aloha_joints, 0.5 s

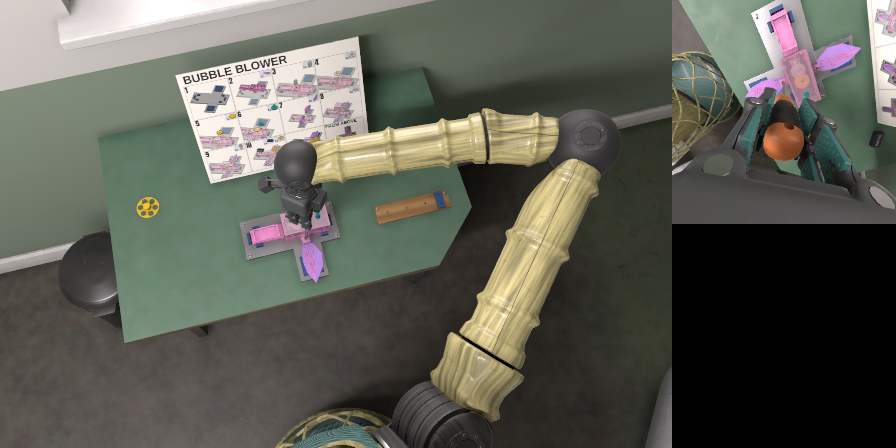R joints 129 65 52 128 101 79 29, 568 -308 951, 0 0 -100, 46 -89 0, 30. Torso joints 579. Base. Camera 155 -78 2141, 28 -21 -94, -61 -79 0
[2.259, 1.133, 0.900, 2.227, 1.770, 1.381, 0.500, 0.27, 0.579, 0.000, 0.000, 0.000]

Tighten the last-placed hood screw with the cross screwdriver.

[2.217, 1.138, 0.945, 2.215, 1.764, 1.399, -0.516, 0.18, 0.580, 0.000, 0.000, 0.000]
